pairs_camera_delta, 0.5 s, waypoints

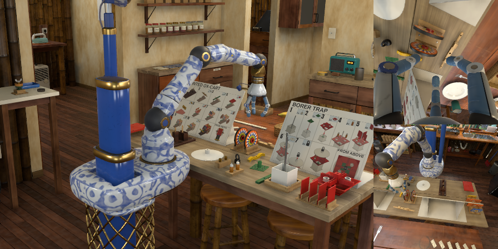R 335 -56 2200, -2 96 28, 81 -15 57, 57, tips 0 -44 147, 28 17 147, -28 17 147. Base. Camera 751, 1 -96 -28

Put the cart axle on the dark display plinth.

position x=+46 y=+62 z=+56 rotation rx=-0.2 ry=+37.6 rz=+10.7 grip=-16 thumb thumb_x=+0 thumb_y=+12 thumb_z=-1 index index_x=-4 index_y=-2 index_z=+0 middle middle_x=+4 middle_y=-2 middle_z=+0 | base forward=+1 left=+0 turn_left=+0.0
